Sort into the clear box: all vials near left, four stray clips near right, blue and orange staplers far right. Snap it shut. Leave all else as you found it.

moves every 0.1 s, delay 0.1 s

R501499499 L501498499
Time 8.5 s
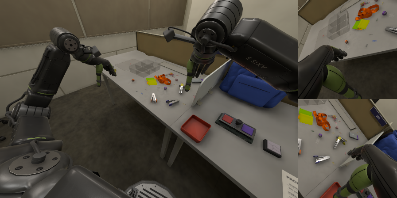C542 R542556339500600499539501592096t515488623i521606624m504606625r487607622l472604602e593536278 L444570367501600499461500408096t515512623i521394624m504394625r487393622l472396602e395572306 E524541

B501501499
L500499499 B502505498
R500499499 B503511497
B505517495
B508522492
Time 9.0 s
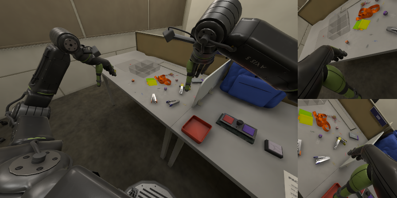C542 R542556340500600499539501592096t515488623i521606624m504606625r487607622l472604602e593536279 L444569367500600499461500408096t515512623i521394624m504394625r487393622l472396602e395572306 E524541

B510526490
B512531489
B513536488
B514540486
L500499499 B516544485
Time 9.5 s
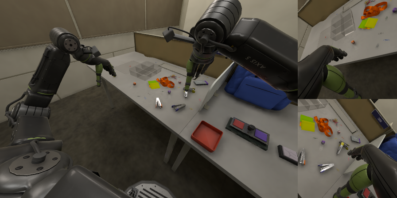C542 R542556340500600499539501592096t515488623i521606624m504606625r487607622l472604602e594536278 L444570367500600499461500408096t515512623i521394624m504394625r487393622l472396602e396572304 E524541

B518548483
B519552482
B520555481
B522557480
B523560479
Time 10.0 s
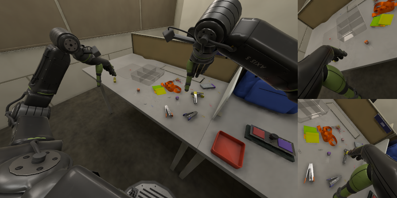C542 R542556340500600499539501592096t515488623i521606624m504606625r487607622l472604602e595536277 L444570367501600499461500408096t515512623i521394624m504394625r487393622l472396602e397572303 E524541

B523561478
B524563477
B524565477
B524565478
B524565478
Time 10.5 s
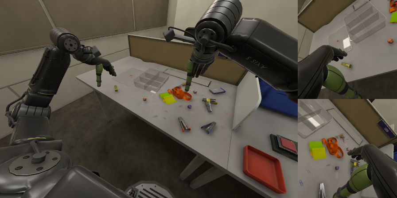C542 R542556339500600499539501592096t515488623i521606624m504606625r487607622l472604602e593536278 L444570367501600499461500408096t515512623i521394624m504394625r487393622l472396602e395572306 E524541

B524565477
B524564477
B524563478
B523561479
B523560479
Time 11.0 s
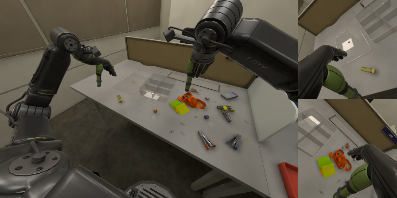C542 R542556339500600499539501592096t515488623i521606624m504606625r487607622l472604602e595536277 L445570367501600499461500408096t515512623i521394624m504394625r487393622l472396602e397572303 E524541

B521557480
B520555480
B519551482
B518548483
B516544485
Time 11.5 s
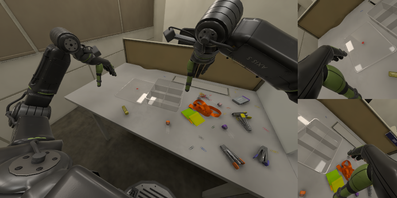C542 R542556339500600499539501592096t515488623i521606624m504606625r487607622l472604602e595536277 L445570367501600499461500408096t515512623i521394624m504394625r487393622l472396602e397572303 E524541

B514539486
B513535488
B511531489
B510526491
B508520493
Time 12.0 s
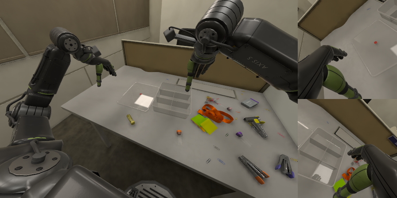C542 R542556339500600499539501592096t515488623i521606624m504606625r487607622l472604602e594536277 L445570366501600499461500408096t515512623i521394624m504394625r487393622l472396602e396572304 E524541

B506515495
B503510496
B501505498
hold
hold
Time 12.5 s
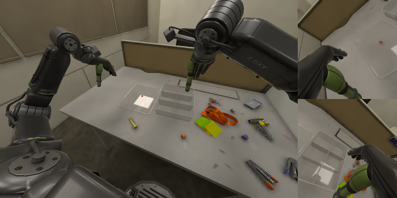C542 R542556339500600499539501592096t515488623i521606624m504606625r487607622l472604602e594536278 L445570366501600499461500408096t515512623i521394624m504394625r487393622l472396602e396572306 E524541

hold
hold
hold
hold
hold
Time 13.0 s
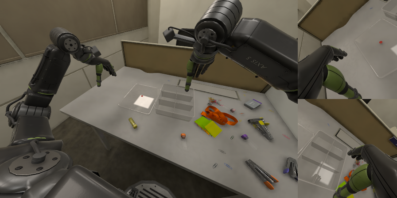C542 R542556339500600499539501592096t515488623i521606624m504606625r487607622l472604602e593536278 L444570367501600499461500408096t515512623i521394624m504394625r487393622l472396602e395572306 E524541

hold
R500500499500500501500
R497501499500500503500
R494502499500500506500e502501499
R491504499501500509500e504501498
R489505498501501511500e505501497
R486506497500501514500e506503497
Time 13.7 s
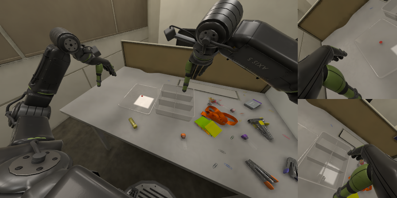C542 R539557340492600499539504592096t515488623i521606624m504606625r487607622l472604602e594536278 L444570367501600499461500408096t515512623i521394624m504394625r487393622l472396602e395572306 E524541

R483505496499501517500e506502497
R479505495498502520500e508504496
R476504493497503524500e509504495
R475502491495504527500e511506494
R474499489494505529500e511507494
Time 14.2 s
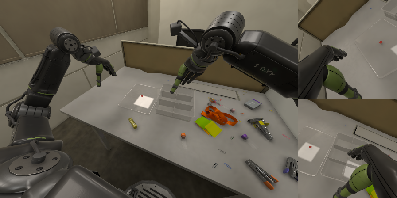C542 R527561338459591497539520590096t515488623i521606624m504606625r487607622l472604602e598538276 L444570367501600499461500408096t515512623i521394624m504394625r487393622l472396602e395572306 E524541

R472495488491507532500e511506493
R472490486488509535500e511507493
R474485485485510537500e512507492
R476479485482511539500e512505491
R480473486479512541500e513507490
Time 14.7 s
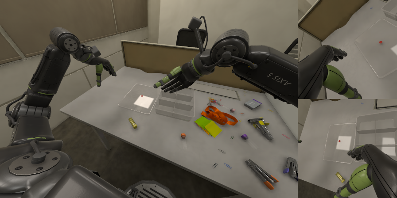C542 R510556331414550493527558577096t515488623i521606624m504606625r487607622l472604602e605542272 L444570367501600499461500408096t515512623i521394624m504394625r487393622l472396602e395572306 E524541

R485468489475513542500e512506490
R492465492472513544500e512505489
R500462496468514545500e513507488
R509462502465514546500e512509489
R517464507463514547500e512508488
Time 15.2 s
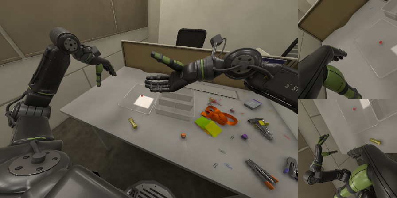C542 R503536327404474513480591535096t515488623i521606624m504606625r487607622l472604602e612544266 L444569367501600499461500408096t515512623i521394624m504394625r487393622l472396602e395572306 E524541

R526470513461514547500e512507487
R534477517459514548500
R540484520459514549500
R545492521460514549500
R549500521461514549500
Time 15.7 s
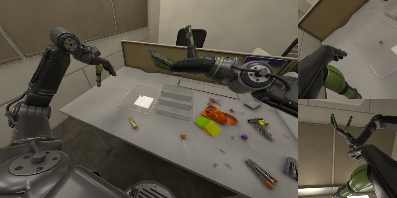C542 R519520338460442571413549491096t515488623i521606624m504606625r487607622l472604602e618548259 L444569367501600499461500408096t515512623i521394624m504394625r487393622l472396602e395572306 E524541

R550508519462514550500e508505489
R549515516464515549500e506503491
R547521512466516548500e505501492
R543525506469517546500e503499494
R539527500471519544500e503499495
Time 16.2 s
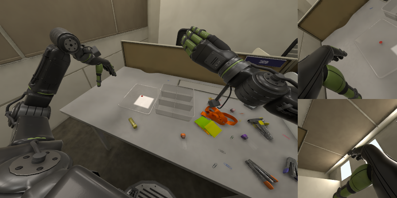C542 R550531350519507598414453520096t515488623i521606624m504606625r487607622l472604602e622550253 L444570367501600499461500408096t515512623i521394624m504394625r487393622l472396602e395572306 E524541

R534528494472519541500e503497495
R529529488474520538500e501495497
R524530483476521535500e501496498
R519530479477521531500e500494499
R516527475478521528500e500494499
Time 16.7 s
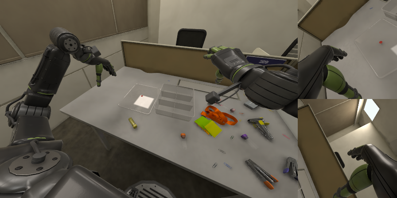C542 R566550344523569569477435573096t515488623i521606624m504606625r487607622l472604602e623548250 L444570367501600499461500408096t515512623i521394624m504394625r487393622l472396602e395572306 E524541

R513525472479521524500e499497501
R511523470481520520500e499495500
R509521469482519516500
R508517469483518513500
R506514470485517511500
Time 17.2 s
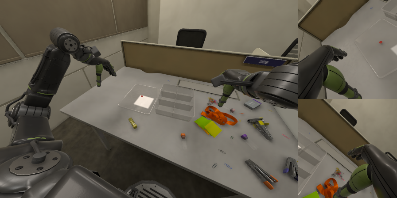C542 R572563329511593535525464590096t515488623i521606624m504606625r487607622l472604602e624547250 L444570367501600499461500408096t515512623i521394624m504394625r487393622l472396602e395572306 E524541

R506511471487515509500
R505509473488513506500
R505506476489511504500
R504504480491509503500
R503503483493508502500
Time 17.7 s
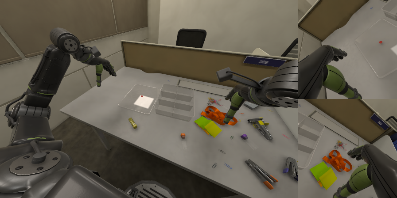C542 R575570313502600509553491584096t515488623i521606624m504606625r487607622l472604602e624546250 L444570367501600499461500408096t515512623i521394624m504394625r487393622l472396602e395572306 E524541

R502502487495506501500
R502500491496504501500
R502499495
R501499497
hold
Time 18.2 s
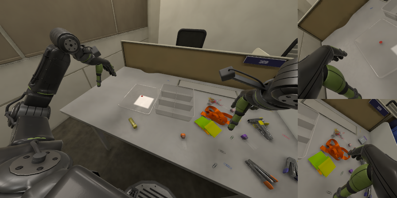C542 R576571307500600500561500579096t515488623i521606624m504606625r487607622l472604602e624545250 L444570367501600499461500408096t515512623i521394624m504394625r487393622l472396602e395572306 E524541

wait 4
R501499499
hold
hold
E497500
E479503
E449508
E418512
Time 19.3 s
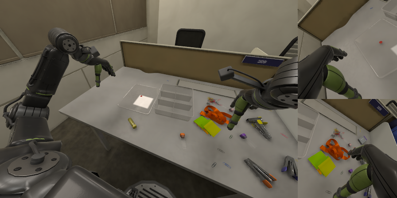C542 R574571309500600500560500580096t515488623i521606624m504606625r487607622l472604602e623545252 L441570366501600499463500407096t515512623i521394624m504394625r487393622l472396602e393572304 E522542

E402515
E408514
E435510
hold
hold
